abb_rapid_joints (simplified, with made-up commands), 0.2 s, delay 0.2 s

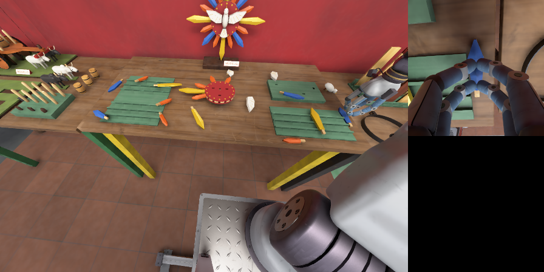R joints 39 39 88 2 53 52, 788 -390 880, 2 2 -100, -5 -100 -2, 0, tips 18 -6 147, 18 8 147, -18 8 147, -18 -7 147. Torso joints 339. Base. Camera 306 197 1299, 56 6 -83, 10 -100 0
MoveAbsJ [39.5,38.6,88.4,1.8,52.8,52.1], v10, fine, tool0;
g_MoveTo 0.0;
Set_thumb [18.3,-6.4,146.7];
Set_index [18.4,8.2,146.8];
Set_middle [-18.4,8.0,146.8];
Set_ring [-18.4,-7.1,147.1];
Set_torso [338.9];
Set_base [0.0,0.0,0.0];

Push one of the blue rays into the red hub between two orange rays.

MoveAbsJ [39.4,39.6,88.8,1.8,51.4,52.0], v40, fine, tool0;
Set_thumb [18.3,0.4,143.9];
Set_index [18.4,-1.6,143.1];
Set_middle [-18.4,-1.4,143.0];
Set_ring [-18.4,3.3,143.3];
